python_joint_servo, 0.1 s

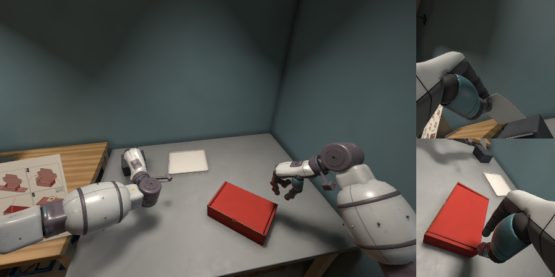R joints 33 32 -12 107 59 -89 -28, 634 -226 186, 0 -1 -100, 57 82 -1, 5, tips 21 40 153, 24 76 155, 9 54 93. L joints 59 48 -79 92 -36 -91 113, 793 418 184, 68 55 -49, -32 -38 -87, 0, tips 21 -50 152, 25 -65 154, 9 -56 78. Torso joints 556. Base. Head 5 34. Camera 134 8 755, 83 7 -56, 9 -100 0
right.servo_j([0.584, 0.550, -0.202, 1.872, 1.025, -1.558, -0.495])
right.gripper.move(0.005)
right.move_thumb(0.021, 0.040, 0.153)
right.move_index(0.024, 0.076, 0.155)
right.move_middle(0.009, 0.054, 0.093)
left.servo_j([1.027, 0.836, -1.376, 1.603, -0.631, -1.582, 1.972])
left.gripper.move(0.000)
left.move_thumb(0.021, -0.050, 0.152)
left.move_index(0.025, -0.065, 0.154)
left.move_middle(0.009, -0.056, 0.078)
torso.move(0.556)
base.move(0.000, 0.000, 0.000)
head.move(0.087, 0.595)

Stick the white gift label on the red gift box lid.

right.move_index(0.023, 0.076, 0.155)
right.move_middle(0.008, 0.054, 0.093)
left.servo_j([1.024, 0.836, -1.380, 1.621, -0.639, -1.584, 1.968])
left.move_thumb(0.023, -0.061, 0.149)
left.move_index(0.027, -0.052, 0.149)
